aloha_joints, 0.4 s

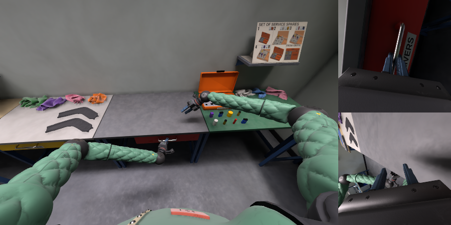R joints 66 50 -87 91 117 -49 6, 806 -194 928, 1 71 -70, 26 -68 -68, 46. L joints 51 26 -112 93 -41 -61 33, 691 -41 698, 89 -36 -29, -31 0 -95, 12. Torso joints 817. Base. Head -5 44. Camera 146 -10 1580, 71 -6 -70, -9 -100 0
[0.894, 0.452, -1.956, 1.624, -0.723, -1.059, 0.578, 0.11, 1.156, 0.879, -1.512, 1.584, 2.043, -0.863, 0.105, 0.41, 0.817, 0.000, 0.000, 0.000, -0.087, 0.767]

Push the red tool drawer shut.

[0.899, 0.445, -1.947, 1.603, -0.718, -1.040, 0.579, 0.00, 1.156, 0.879, -1.512, 1.584, 2.043, -0.863, 0.105, 0.41, 0.817, 0.000, 0.000, 0.000, -0.090, 0.769]
